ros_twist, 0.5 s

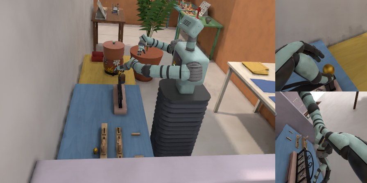R 299 -325 323, 19 50 -84, 30 79 53, 0, tips 54 80 67, 19 68 88, 4 71 93. L 470 -277 200, -1 -56 -83, -100 1 0, 44, tips 12 -11 104, 18 -68 105, 3 -67 105. Base. Camera 595 1384 1113, -15 -82 -55, -99 12 9

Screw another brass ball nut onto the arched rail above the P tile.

right_twist: {linear: {x: 0.000, y: 0.000, z: 0.000}, angular: {x: 0.00, y: 0.00, z: 0.00}}
right_gripper: {position: 0.000}
right_thumb: {thumb_x: 0.000, thumb_y: 0.000, thumb_z: 0.000}
right_index: {index_x: 0.000, index_y: 0.000, index_z: 0.000}
right_middle: {middle_x: 0.000, middle_y: 0.000, middle_z: 0.000}
left_twist: {linear: {x: 0.025, y: 0.153, z: 0.088}, angular: {x: 0.10, y: 0.07, z: 0.24}}
left_gripper: {position: 0.045}
left_thumb: {thumb_x: 0.000, thumb_y: 0.000, thumb_z: 0.000}
left_index: {index_x: 0.000, index_y: 0.000, index_z: 0.000}
left_middle: {middle_x: 0.000, middle_y: 0.000, middle_z: 0.000}
cmd_vel: {linear: {x: 0.000, y: 0.000}, angular: {z: 0.000}}
